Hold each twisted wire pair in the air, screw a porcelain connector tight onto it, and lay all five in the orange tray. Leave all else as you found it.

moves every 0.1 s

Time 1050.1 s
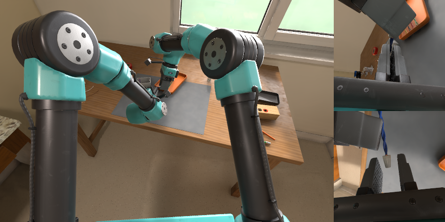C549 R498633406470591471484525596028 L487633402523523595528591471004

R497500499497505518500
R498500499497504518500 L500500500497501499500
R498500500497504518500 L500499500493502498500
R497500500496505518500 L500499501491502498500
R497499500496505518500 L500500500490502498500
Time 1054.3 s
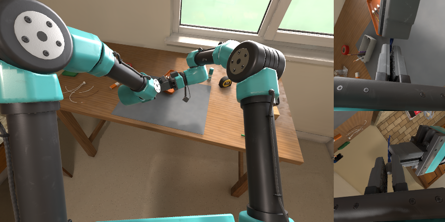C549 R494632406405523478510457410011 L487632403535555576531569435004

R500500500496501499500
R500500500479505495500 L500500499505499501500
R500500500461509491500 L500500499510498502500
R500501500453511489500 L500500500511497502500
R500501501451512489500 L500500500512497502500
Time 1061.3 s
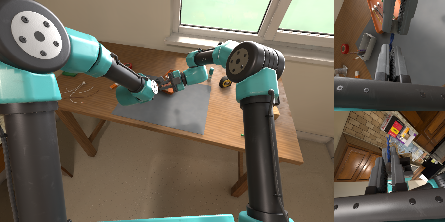C549 R494632406405523478531569435011 L485633403535556575531569435005

hold
hold
R500500500489503498500 L500500500502500500500
R500500500469507493500 L500500500506499501500
R500500500455510490500 L501500500509498502500
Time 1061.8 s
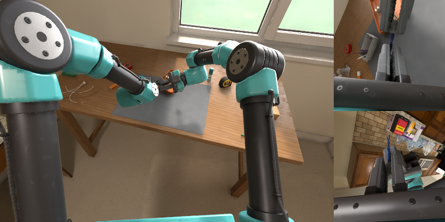C549 R494632406405523478530544415011 L485633403534551579531573439004

R500500500451512489500 L501500500510498502500
R500500500451512488500 L500500500509498502500
R500500500451511488500 L500500500509498502500
R500500500451511489500 L500500500510498502500
R500500500451512489500 L500501500510498502500
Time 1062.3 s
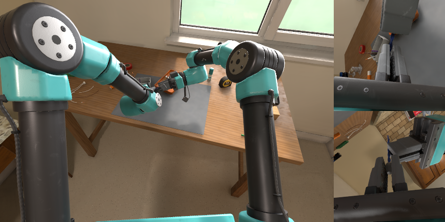C549 R494632406405523478508451413011 L485633402528537588530584455004

R500500500451512489500 L500500501509498502500
R500500500451512489500 L500500501509497502500
R500500499451511489500 L501501500509497502500
R500500499451512488500 L501501500509498502500
R500500500451512488500 L500500500510498502500
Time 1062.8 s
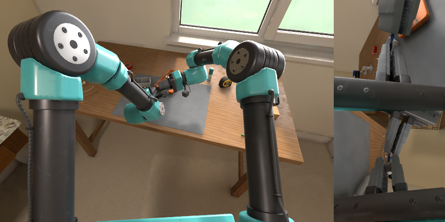C549 R494632405405523479478403490011 L485633402523522595529592472004

R499500500450512489500 L500500500510498503500
R500501500450512489500 L500500501509498503500
R500500500451512489500 L501500500509498502500
R500500500452511489500 L500500500510497502500
R500501500452511489500 L500501500510497502500
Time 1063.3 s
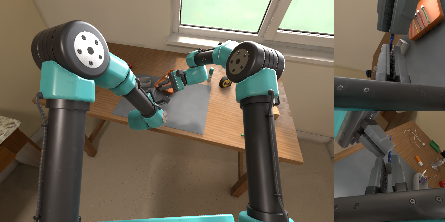C549 R493632405405522478469443576011 L485633402518505598525596491004

R499501500451512488500 L500500501509498502500
R500500500451512488500 L500500501509498502500
R500500499451512488500 L500500500510498502500
R500501499451512489500 L501501500510498502500
R500500500451512489500 L500500501509498502500
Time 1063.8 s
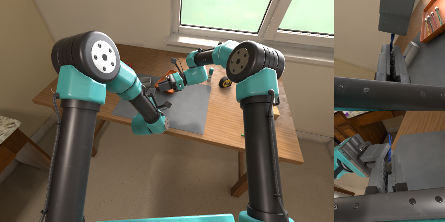C549 R494632405405523479487535593011 L485634402514488598521597509004

R500500500450512489500 L500500501509498502500
R499500500451511489500 L500500500509497502500
R500500500451511488500 L500500500510497502500
R500500500451512488500 L500500501510498502500
R499501500451512489500 L500501501509498502500
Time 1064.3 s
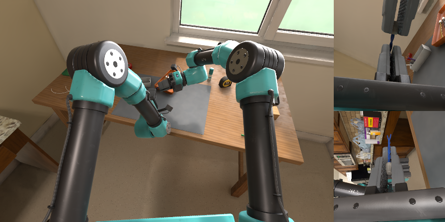C549 R493632406405523478517595525011 L485634403511471595517595527004

R500500500451512489500 L500500500509497503500
R500500500457511489500 L500500500508498502500
R500500500475506493500 L500500500505499501500
R500500500492502498500
R500500500
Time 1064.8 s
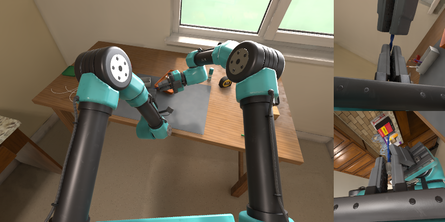C549 R493632405405523479528592473011 L485634403509462592514592536004

hold
L500500500500500500517
hold
hold
hold
R500500500505499501500 L500500500499500500500
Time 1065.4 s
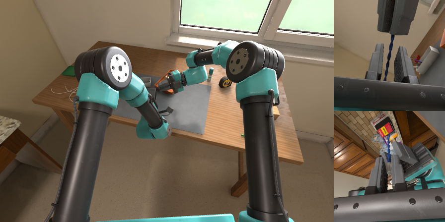C549 R493632405405523479528592473011 L485634403509462592514592536021

R500500500523494505500 L499500500495502499500
R500500500540490510500 L498500500491503498500
R500500500548488512500 L496501499489503498500
R500500500549488511500 L496501499489504498500
R500500500548489511500 L497501500490504498500
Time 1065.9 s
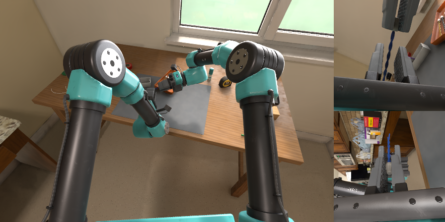C549 R493632405405523478511589543011 L484634402513476596518596521021

R500500500550488512500 L497500500490504498500
R500500500549488511500 L497500500489503498500
R500500500548488511500 L496500499489503498500
R500500500549488512500 L497501499489504498500
R500500500549488512500 L496501500490504498500
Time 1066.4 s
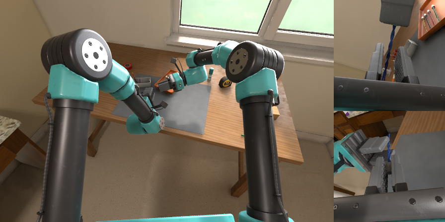C549 R493632405405523478481516597011 L482635402519495598523597500021

R500500500549488511500 L496500500490503498500
R500500500549489511500 L496501499489503497500
R500500500549488512500 L497500499489504497500
R500500500549488511500 L497501500489504498500
R500500500550488511500 L496501500489504498500
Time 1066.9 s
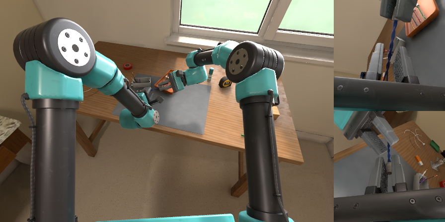C549 R493632405405523478469428562011 L480635402526514596527594479021

R500500500549488511500 L496500499490503497500
R500500500549488512500 L497501499489503497500
R500500500549488512500 L497501500489504498500
R500500500550488511500 L496501500489504498500
R500500500549488511500 L496500499490503497500
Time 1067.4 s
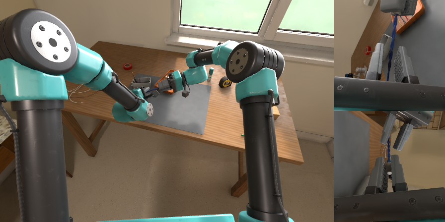C549 R493632405405523478484406471011 L478635402533531589530586459021

R500500500549488511500 L497501499490503497500
R500500500549488512500 L497501500490504497500
R500500500549488512500 L496500500489504497500
R500500500549488511500 L496501499489503498500
R500500500549489511500 L496501499490503497500
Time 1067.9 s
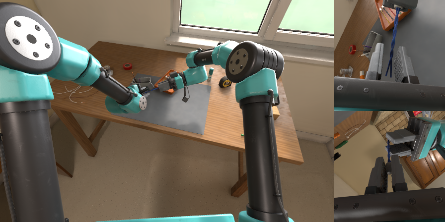C549 R493632405405523478514469406011 L476636401541546579531575441021

R500500500549489511500 L497501500490503497500
R500500500549488511500 L497501500489503497500
R500500500549488511500 L497501499489503497500
R500500500549488512500 L496501499490503497500
R500500500534491508500 L497500499493502498500
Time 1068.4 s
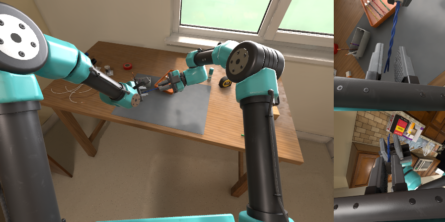C549 R493632405405523478531561427011 L475636401548557566531559426021

R500500500513497503500
hold
L500501500500500500479
hold
hold
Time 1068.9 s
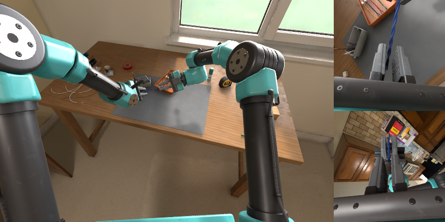C549 R493632405405523479531569435011 L474637401549559564531557424010

hold
hold
hold
hold
R500500500485503497500 L500500500503500500500
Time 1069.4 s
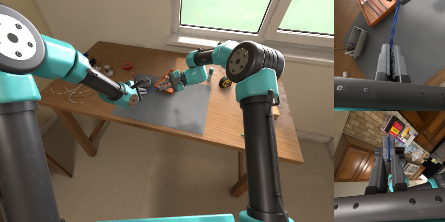C549 R493632405405523478531569435011 L474637401549559564531557424004

R500500500465508492500 L501500500507499501500
R500500500454511489500 L501499500509498502500
R500500500452512489500 L500499501509498502500
R500500500450512488500 L500500501510498502500
R500500499450512488500 L501500501510498502500
